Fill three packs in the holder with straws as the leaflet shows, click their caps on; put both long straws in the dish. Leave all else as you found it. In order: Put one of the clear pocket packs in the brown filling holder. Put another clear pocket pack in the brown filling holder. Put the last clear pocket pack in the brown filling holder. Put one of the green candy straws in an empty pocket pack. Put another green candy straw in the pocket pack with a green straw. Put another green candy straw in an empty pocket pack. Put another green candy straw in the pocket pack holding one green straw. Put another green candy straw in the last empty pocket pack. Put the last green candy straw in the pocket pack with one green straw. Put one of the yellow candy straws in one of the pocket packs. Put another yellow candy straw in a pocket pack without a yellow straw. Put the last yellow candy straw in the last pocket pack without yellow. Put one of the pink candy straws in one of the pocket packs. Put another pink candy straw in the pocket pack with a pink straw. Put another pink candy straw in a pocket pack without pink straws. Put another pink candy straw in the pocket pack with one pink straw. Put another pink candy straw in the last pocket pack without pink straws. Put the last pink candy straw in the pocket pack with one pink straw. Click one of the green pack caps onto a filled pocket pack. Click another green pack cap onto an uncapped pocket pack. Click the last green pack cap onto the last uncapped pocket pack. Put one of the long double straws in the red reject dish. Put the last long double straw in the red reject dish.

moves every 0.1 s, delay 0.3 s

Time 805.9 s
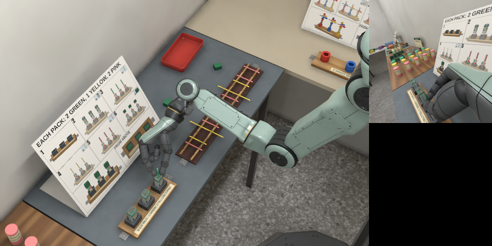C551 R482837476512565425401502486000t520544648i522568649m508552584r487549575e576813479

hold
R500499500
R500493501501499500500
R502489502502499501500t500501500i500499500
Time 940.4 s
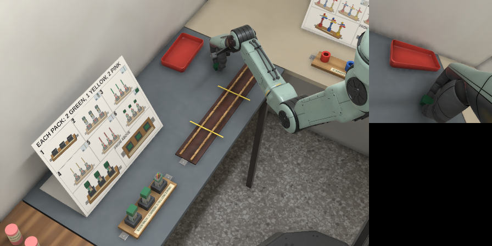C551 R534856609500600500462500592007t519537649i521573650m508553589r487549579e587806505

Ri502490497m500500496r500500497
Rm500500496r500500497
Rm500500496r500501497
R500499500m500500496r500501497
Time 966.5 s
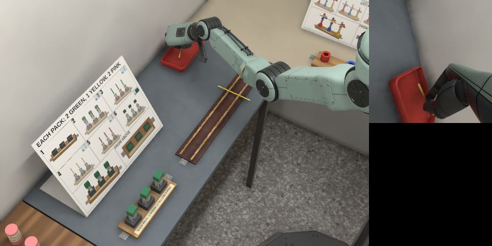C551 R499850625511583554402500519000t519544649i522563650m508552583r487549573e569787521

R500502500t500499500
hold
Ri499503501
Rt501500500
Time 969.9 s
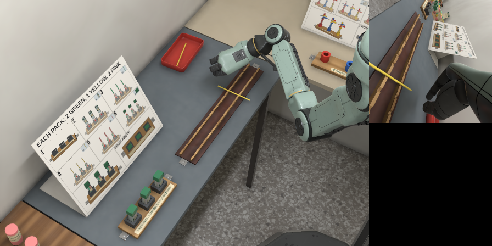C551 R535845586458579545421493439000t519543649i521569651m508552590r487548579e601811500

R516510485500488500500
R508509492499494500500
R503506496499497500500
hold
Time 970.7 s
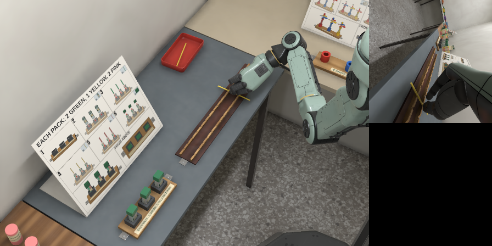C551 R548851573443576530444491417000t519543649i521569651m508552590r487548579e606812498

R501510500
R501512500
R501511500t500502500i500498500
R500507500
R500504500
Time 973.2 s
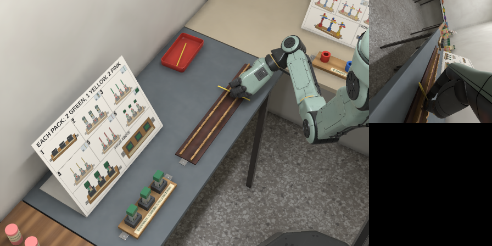C551 R548856573443576530444490418000t518546649i522565651m508552584r487549574e606812498

hold
hold
R499500499
R499500500
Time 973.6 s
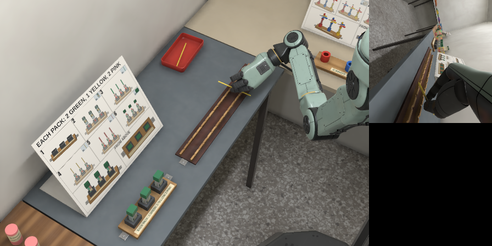C551 R548850573440576526444484419000t518546649i522565651m508553583r487549574e606811501

R497499503500501500500
R494498506500504499500
R487497512499508498500
R481496519499513498500
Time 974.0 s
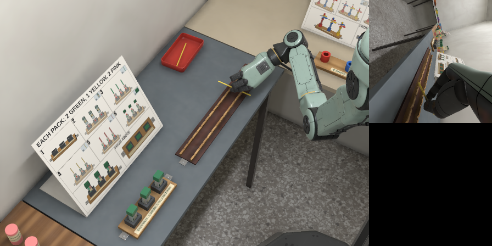C551 R548850573440576526444483419000t518546649i522565651m508553583r487549574e606811501

R477494524499516497500
R475493526499517496500
R474494527499518496500
R473494527500519497500
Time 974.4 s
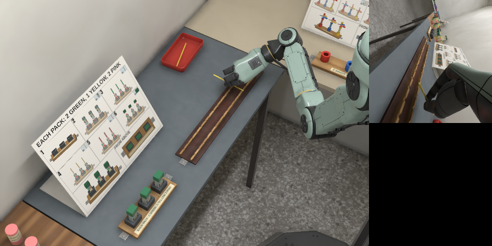C551 R542848580447578533432484428000t518546649i522565651m508553583r487549574e604811502

R473494527500519497500
R473495527499518497500
R473496527499518496500
R472496528500519496500
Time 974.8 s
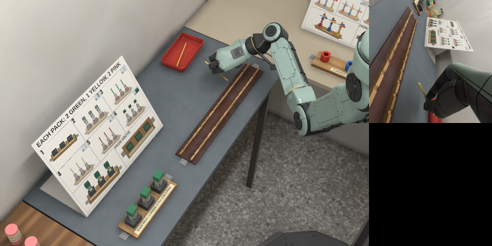C551 R530846593462582544414488450000t518546649i522565651m508553583r487549574e599809504

R471496527500519497500
R472496527500518497500
R473497528500518496500
R473498529500518496500
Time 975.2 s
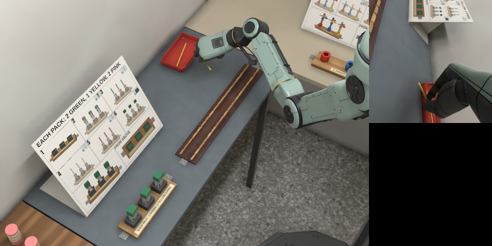C551 R519845605481585550403492475000t518546649i522565651m508553583r487549574e591805509

R473498527500517497500
R475498524500516497500
R482500518500512497500
R490502510500507499500
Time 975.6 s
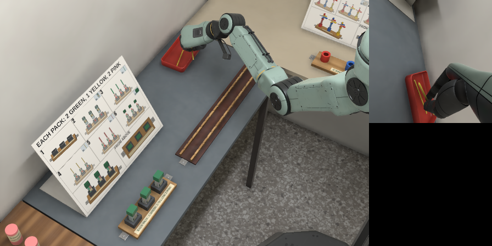C551 R507844619501586551400498505000t518546649i522565651m508553583r487549574e578794518

R496502504501503500500
hold
R500500500
R501501500
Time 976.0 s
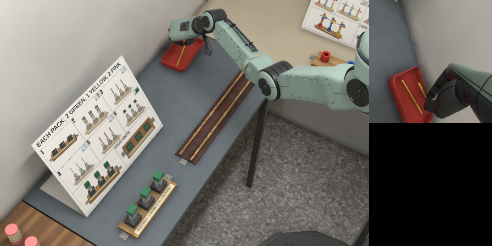C551 R501844625510587549402501518000t518546649i522565651m508553583r487549574e571787522

hold
hold
R500505500
R500512500
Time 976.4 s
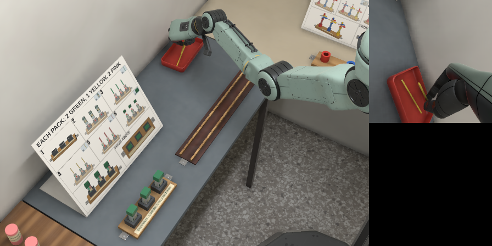C551 R502844625510586550402501518000t518546649i522565651m508553583r487549574e571787522

R500517500499501500500
R500518500
R500517500500500500500
R500513500t501504499i501496499
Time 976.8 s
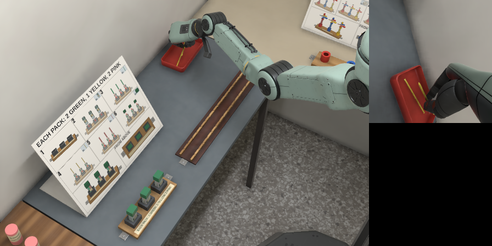C551 R502849625510586549402501518000t518546649i522565651m508553583r487549574e571786522

R500507500t500501500i500499500
Rt500499500i500501500
hold
Rt500499500
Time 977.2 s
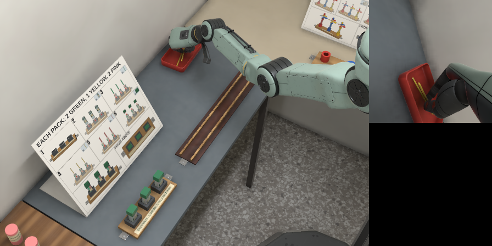C551 R502855625510586549402501519000t518546649i522566651m508553583r487549574e570785524

Rt500499500i500501500
Rt500497500i499503500
Rt501495500i499506500m500500502r500500502
Rt501497500m500499504r500499504
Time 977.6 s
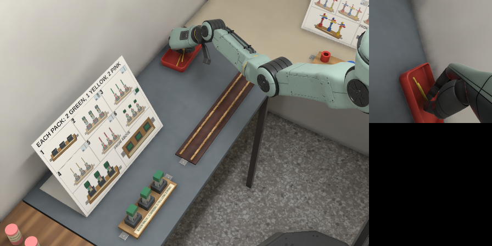C551 R502855625510586549402501518000t518544649i522566651m508553583r487549574e570785524

Rt501499500i500503500m500499504r500499504
Rm500499504r500499503
Rm500500503r500500502
hold
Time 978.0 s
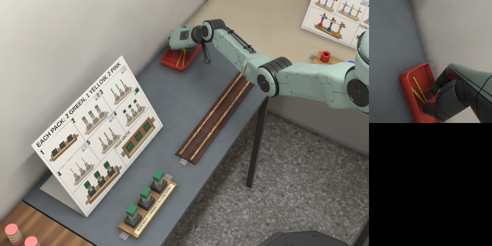C551 R502855625510586549402501518002t519540649i521571651m508552586r487549577e570785524

Rr500500501
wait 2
R500493500
R500485500
R502474499
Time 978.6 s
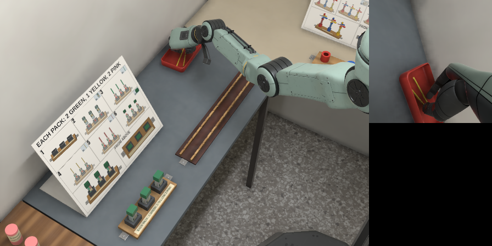C551 R502855625510586549402501518002t519541649i521572651m508552589r487548579e570785524

R504464497i500500499
R509459494t500496500i499504499
R513457492t501493500i499507500
R514458492t501490500i499510500
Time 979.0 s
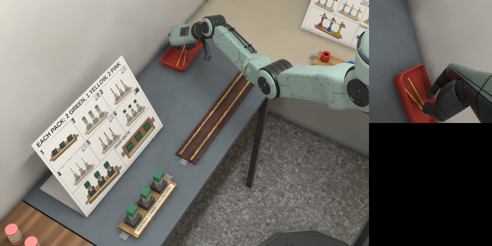C551 R502846625510586550402501518002t519541649i521572651m508552589r487548580e572788521

R513459492t500489500i498511500
R510469493t500490500i499510500
R507480496
R503490499
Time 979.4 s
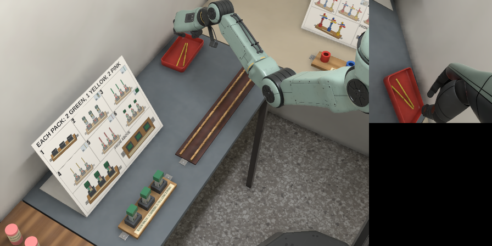C551 R507830622509586550402500518012t520534649i521578650m508552589r487548580e575792519

R501497500
hold
hold
hold
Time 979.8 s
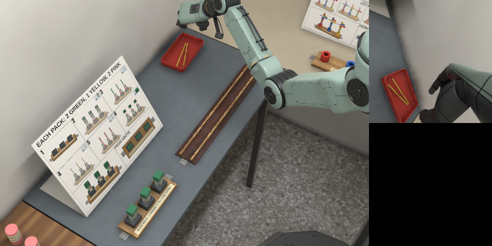C551 R510820620510586550402501518026t519525649i520588650m508552589r487548580e576793519

hold
hold
hold
hold
